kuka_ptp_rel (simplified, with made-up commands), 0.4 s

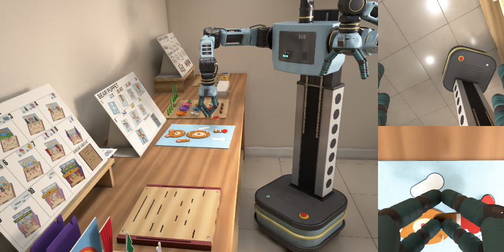R joints 97 35 -111 87 -85 75 102, 521 -169 866, 0 -3 -100, -63 78 -2, 0, tips 19 -6 130, 19 7 130, -19 8 131, -19 -8 131. L joints 117 86 -87 122 -72 114 -36, 342 356 1086, 0 0 -100, 24 -97 0, 112, tips 19 66 131, 19 -66 131, -19 -66 131, -19 66 131. Torso joints 663. Base. Camera 1389 898 1343, -54 -76 -37, -80 60 -7

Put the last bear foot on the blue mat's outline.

R: PTP_REL {A1 -5.95, A2 -14.20, A3 1.38, A4 -18.60, A5 1.61, A6 -0.41, A7 -1.52}
L: PTP_REL {A1 0.05, A2 0.05, A3 0.05, A4 0.14, A5 0.07, A6 0.03, A7 0.11}
